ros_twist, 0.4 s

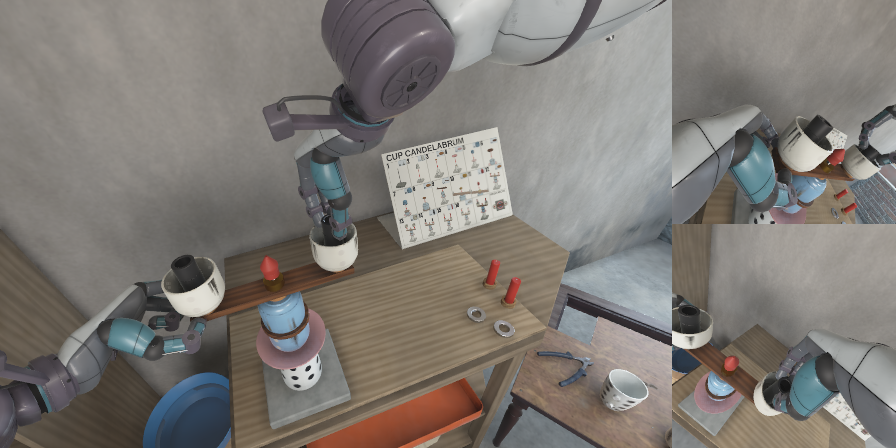R 689 -41 393, -4 1 -100, 99 -14 -4, 21, tips 22 36 153, 34 79 154, 8 77 154. L 748 165 291, -25 -89 -37, -96 27 0, 19, tips 24 -30 133, 25 -84 136, 9 -55 78. Camera 374 142 652, 69 -41 -59, -57 -81 -10

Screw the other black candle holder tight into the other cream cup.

right_twist: {linear: {x: 0.001, y: -0.001, z: 0.000}, angular: {x: -0.02, y: 0.00, z: -0.35}}
right_gripper: {position: 0.006}
right_thumb: {thumb_x: -0.003, thumb_y: -0.002, thumb_z: 0.001}
right_index: {index_x: 0.000, index_y: 0.000, index_z: 0.000}
right_middle: {middle_x: 0.000, middle_y: 0.000, middle_z: 0.000}
left_twist: {linear: {x: 0.000, y: 0.000, z: 0.000}, angular: {x: 0.00, y: 0.00, z: 0.00}}
left_gripper: {position: 0.005}
left_thumb: {thumb_x: 0.000, thumb_y: 0.000, thumb_z: 0.000}
left_index: {index_x: 0.000, index_y: 0.000, index_z: 0.000}
left_middle: {middle_x: 0.000, middle_y: 0.000, middle_z: 0.000}
